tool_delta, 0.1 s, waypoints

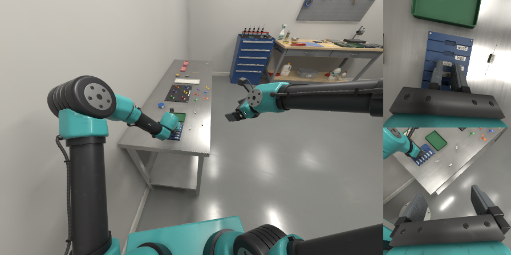R 199 349 463, -40 70 59, 67 -21 71, 94. L -118 618 613, 2 85 53, 99 6 -12, 21. Camera 654, 0 70 71, 100 0 0

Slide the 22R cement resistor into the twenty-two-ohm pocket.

L500499508495485498496
